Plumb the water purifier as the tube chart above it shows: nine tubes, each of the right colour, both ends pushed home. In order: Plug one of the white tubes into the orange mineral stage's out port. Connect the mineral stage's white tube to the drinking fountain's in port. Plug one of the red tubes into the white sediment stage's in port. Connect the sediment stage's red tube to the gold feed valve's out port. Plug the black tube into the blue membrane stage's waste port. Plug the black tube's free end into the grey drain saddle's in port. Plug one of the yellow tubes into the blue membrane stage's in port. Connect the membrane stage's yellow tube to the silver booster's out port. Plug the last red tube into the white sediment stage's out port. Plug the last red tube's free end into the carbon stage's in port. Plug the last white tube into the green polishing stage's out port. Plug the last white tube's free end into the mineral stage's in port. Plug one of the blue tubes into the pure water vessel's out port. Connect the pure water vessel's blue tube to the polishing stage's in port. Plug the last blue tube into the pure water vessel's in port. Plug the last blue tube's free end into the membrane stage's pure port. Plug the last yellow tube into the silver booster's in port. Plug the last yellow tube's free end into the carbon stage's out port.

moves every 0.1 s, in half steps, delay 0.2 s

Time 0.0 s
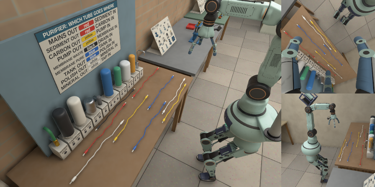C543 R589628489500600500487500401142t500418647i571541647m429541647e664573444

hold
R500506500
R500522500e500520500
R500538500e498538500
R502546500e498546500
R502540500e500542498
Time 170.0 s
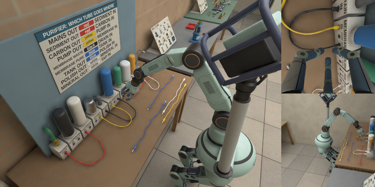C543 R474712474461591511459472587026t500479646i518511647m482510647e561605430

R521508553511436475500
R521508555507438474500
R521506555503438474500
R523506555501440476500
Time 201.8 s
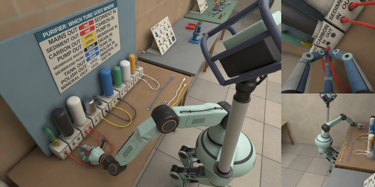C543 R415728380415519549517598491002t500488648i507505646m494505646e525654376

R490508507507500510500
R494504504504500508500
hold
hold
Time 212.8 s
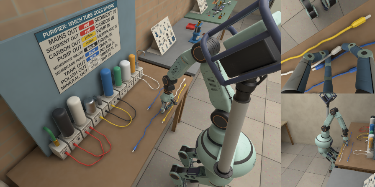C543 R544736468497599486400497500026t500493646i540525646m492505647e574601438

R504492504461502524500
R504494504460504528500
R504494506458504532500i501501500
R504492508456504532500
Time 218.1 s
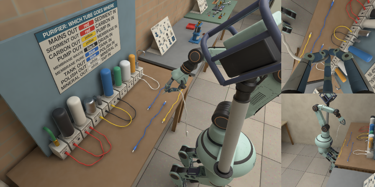C543 R535667436454588507427457554002t500492647i509505648m491503646e635589387

R420534568513526527500
R420536576515522527500
R426544576517520523500
R436552576515518519500
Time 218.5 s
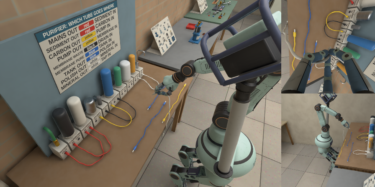C543 R522676447444579523446444563002t500493647i509505648m491503646e625586395

R442560571513514519500
R452566567509514521500
R462566562503514522500
R468566562499518526500
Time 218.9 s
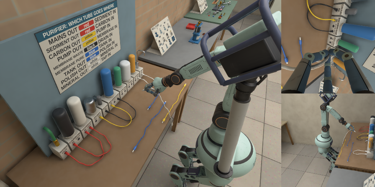C543 R508687463437568538464431563002t500493647i509505648m491503646e603585407

R473562559494520530500
R477560557490520533500
R479558555488520537500
R481554551486516539500
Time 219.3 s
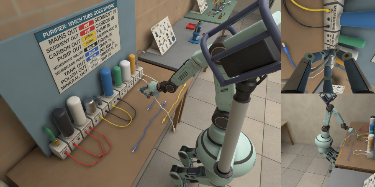C543 R501700475430556545485427567002t500493647i509505647m491503646e583591420

R485550547486514541500
R483546545486510543500
R478542543487508545500
R472542540490504539500
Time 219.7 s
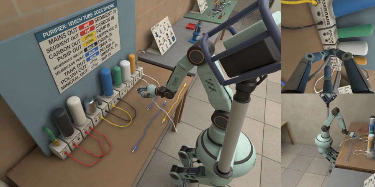C543 R496712487421537549518437576002t500493647i509505647m491503646e563608440

R468544534492502530500
R470542526495502516500
R471542516498500506500
R475534511
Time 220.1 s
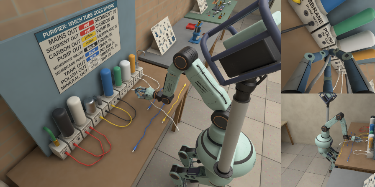C543 R490721495415520549535450579002t500493647i509504647m491503646e553624451

R483524509
R492512506
R496506502
hold
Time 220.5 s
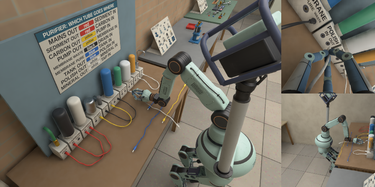C543 R485727498415519549535451580002t500493647i509504647m491503646e550630453

hold
R500500502
R494502504502500502500
R486506507504500504500
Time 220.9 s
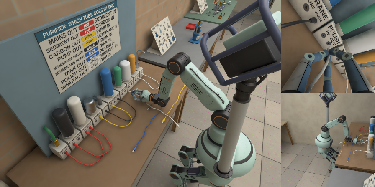C543 R485728498415519549535451580002t500493647i509505647m491503646e550630453

R482508507504500506500
R484508507502500506500
R490504503502500504500
hold
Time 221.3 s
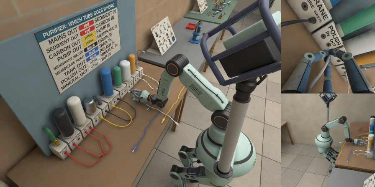C543 R481729499414515549537451579002t500493647i509505647m491503646e548634454

R500500500
hold
hold
R496502498
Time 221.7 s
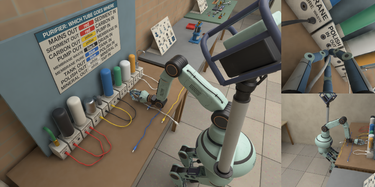C543 R481729500414514550537450578002t500493647i509505647m491503646e547635454

R492504496
R492504496
hold
hold
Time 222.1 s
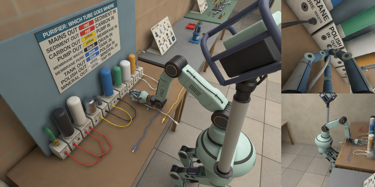C543 R480730499414514550537450578002t500493647i509505647m491503646e547635454

hold
R498500504
R494500508
R491502510
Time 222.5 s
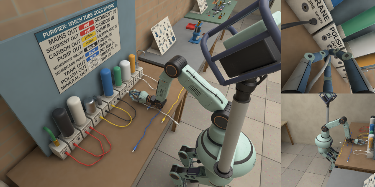C543 R479730499414514550537450578002t500493647i509505647m491503646e547636454

R491502510
R491504510
R491506510
R487506511
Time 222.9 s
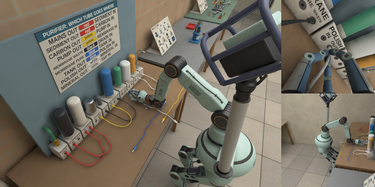C543 R478730501414514550537450578002t500493647i509505647m491503646e546637454

R483504513
R479502513t500502498i498501499m506500498
R477500513t500503497i497502498m509500497
R475500515t500504496i496502498m512501496
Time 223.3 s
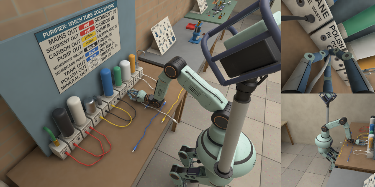C543 R476731503414514549537450578002t500493647i510504647m491503646e546638455

R477500513t500506496i494502498m515501495
R479498511t500507497i491502499m516502495
Rt500508498i489502499m517503495
R485498509
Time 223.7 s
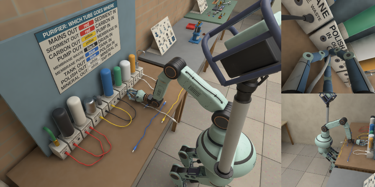C543 R474731504414514550537451579003t500493645i511505646m492503646e545639455

R492498508
R498498504
R502498500
R502498502t500499499i497498498m504498497
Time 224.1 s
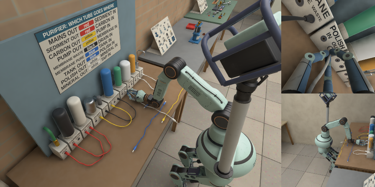C543 R475732503414514549537450579002t500494646i511506648m492505647e546639455

Rt500498499i494496496m505496495
R500498502t500497499i492495494
Ri489495493m507497494
Rt500501500i486496493m511497493
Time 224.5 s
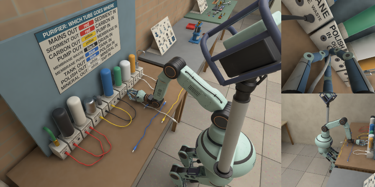C543 R475731503414514549537450578004t500493645i512505647m491503647e546638455

Rt500486500i503503498m493506499
Rt500485501i507506499
Rt500484501m493506499
Rt500480502i509505501m492505501
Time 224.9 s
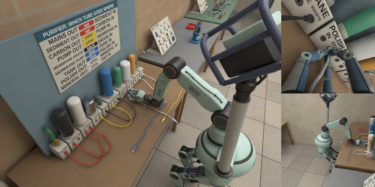C543 R475731503414514550537450578010t500485645i511505645m489505645e546638455

Rt500479502i504502502m496503502
Rt500479500i501501501
Rt500484499i499500501
Rm501500500
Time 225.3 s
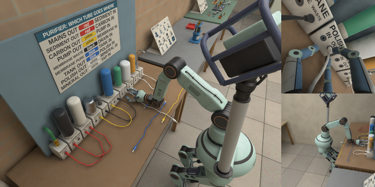C543 R475731503414514550537450578040t500460648i520511646m481510646e546638455

hold
Rt500499500
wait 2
R506488496
R512474493500500498500
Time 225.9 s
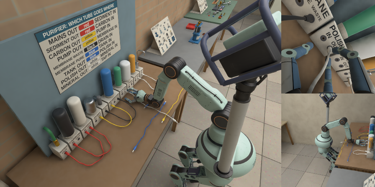C543 R475731503414514550537450578047t500448647i518511647m482511646e546638455

R519460489502500492500
R523454487505500482500
R521458487508500468500
R519470487510498457500
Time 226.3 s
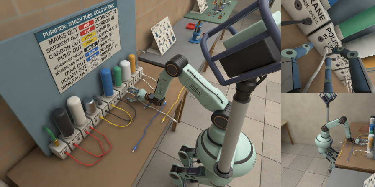C543 R478725501415517550535448578047t500448647i518511647m482511646e550628451

R517478489511494449500
R517478491511490445500
R517480491509488448500
R517478491505488448500
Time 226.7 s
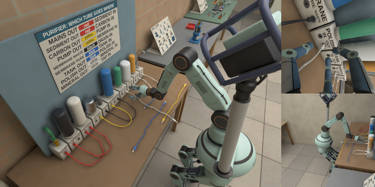C543 R483719499423540550513433573047t500448647i518511647m482511646e559613442

R515480489501488450500
R515480489497490454500
R515482491492492460500
R512482495488492461500
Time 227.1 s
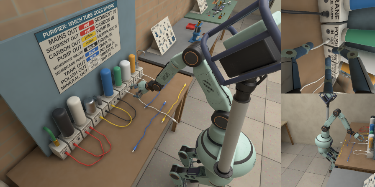C543 R486716497436562546484431571047t500448647i518511647m482511646e565605436

R506490498486492463500
R500500500486492467500
R492510504486488467500
R485516509488482467500
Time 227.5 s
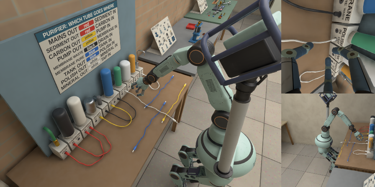C543 R489713495454581537461444573047t500448647i518511647m482511646e568602433

R483520511488476467500
R483520511488474467500
R483520511486470469500
R483520511484468471500
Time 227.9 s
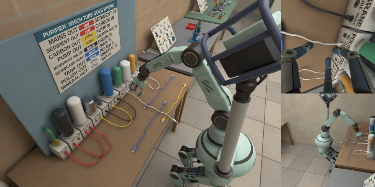C543 R487716496471593524440463571047t500448647i518511647m482511646e562608438

R483526509483470475500
R488534507487474479500
R492546506493482488500
R496552504496490496500
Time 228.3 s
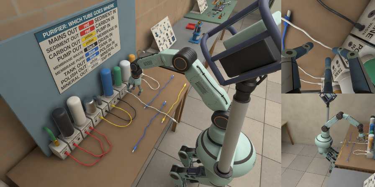C543 R484722498490599507418488556047t500448647i518511647m482511646e551623447

R500544500
R502532500500500500500
R500516500
hold
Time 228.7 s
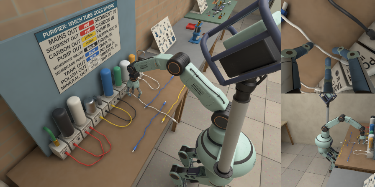C543 R483732499494600503414493550047t500448647i518511647m482511646e548629449

hold
hold
Ri492495500m508495501
hold
Ri491495499m509495499
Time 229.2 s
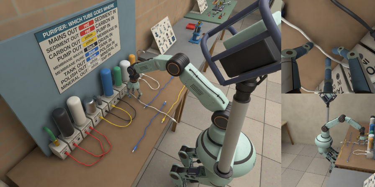C543 R483733499494600503414493550047t500448647i518510647m482511646e548629449

Ri492495498m508495498
hold
hold
Ri497499499
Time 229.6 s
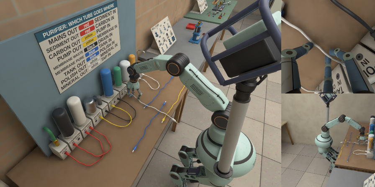C543 R483733499494600503414493550033t500448647i509505646m491505647e548629449

hold
hold
R510494499498496498500
R522486495498494494500
R541474490496490492500
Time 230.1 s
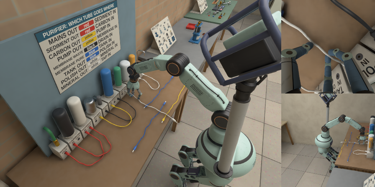C543 R483733499494600503414493550032t500448647i508504647m491505647e548629449

R557464487495486488500
R569462484493484486500
R575466476493486486500
R590476469493492486500
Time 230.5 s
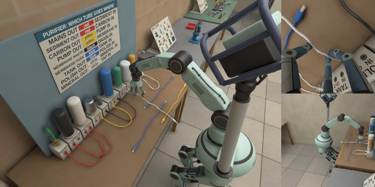C543 R491728497500600501410500544031t500448647i507505647m493504647e551624448

R602484462495498486500
R609490456495498488500
R611492454495500488500
R611492454493500486500
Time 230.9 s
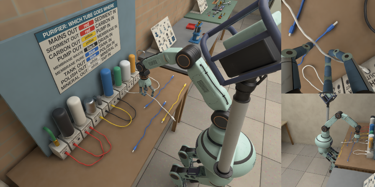C543 R513722489511599496408511537030t500448647i507505647m493503646e562610442

R605496458493500484500
R598504459491502477500
R590512463488502471500
R578516468486500465500
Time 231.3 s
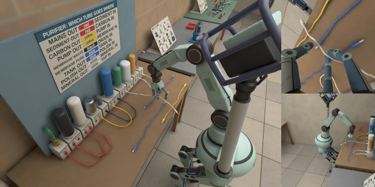C543 R537721479521598492410522537030t500448647i507505646m493503646e570602437

R572520472482500459500
R555520477479500451500
R539516484477500445500
R527516489477500443500
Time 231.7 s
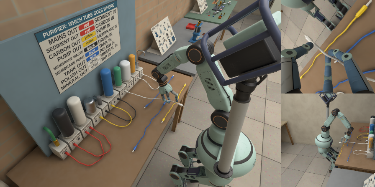C543 R553724473541589482417545534029t500448647i507504646m493503646e568605440

R523516491477500443500
R518512493481498453500
R512508495488498467500
R506504496495500484500
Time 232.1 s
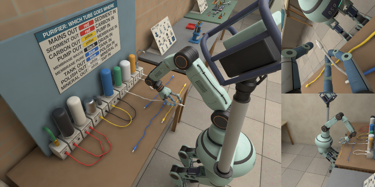C543 R561727470573561469444579523029t500448647i507504646m493503646e555621450

hold
hold
Rt500506500i497498498m503499498
Rt500520501
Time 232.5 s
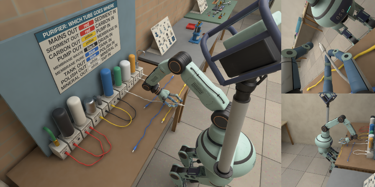C543 R563727469582547466456588518029t500448647i507504646m493503646e551629453

Rt500513504
Rt500513503
Rt500515501
Rt500519499
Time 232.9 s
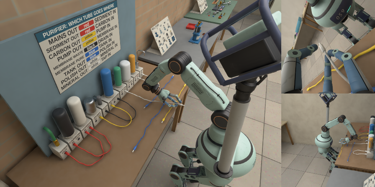C543 R563727469582547467456588518018t500462649i506503645m494502645e551629453

Rt500520497
Rt500520495
Rt500521492
Rt500523490
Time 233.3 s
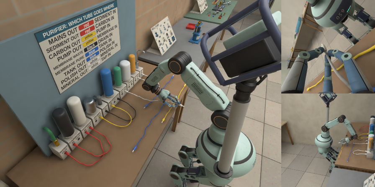C543 R563727469582547467456588518005t500481649i506503645m494503645e551629453

Rt500525487
Rt500515492
Rt500508495
R500500500500498502500t500506496
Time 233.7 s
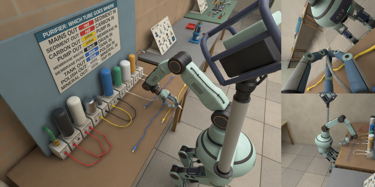C543 R563727469582547467456588518002t500491648i506507645m494507646e551629453

R500494506499494510500t500506496
R497484514501488522500
R495474524500478540500
R494464534501466552500
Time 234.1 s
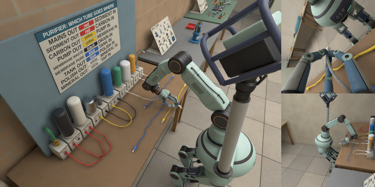C543 R563727469581549468453587517002t500489648i505506645m494505646e551627452

R494458540503454558500
R492454542505446560500
R492454544507440556500t500510495
R494456544511436549500
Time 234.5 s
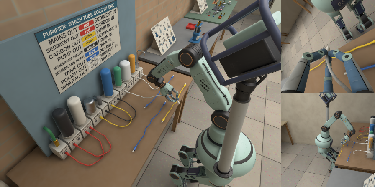C543 R561720478560579490420560498002t500488648i505505645m494505646e568604439

R491458546516434543500t500513494
R489462545520432537500t500519490
R485468545524430531500t500516492
R481476545529434526500t500509495
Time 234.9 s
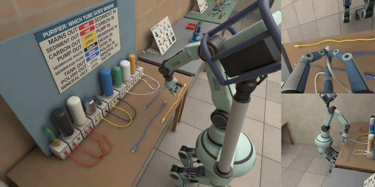C543 R558712487530594515413534465002t500488648i505506645m494505646e581594429

R477482549531440522500t500507496
R473488549531448520500
R471490550531456520500t500512493
R469492550529462520500t500516490
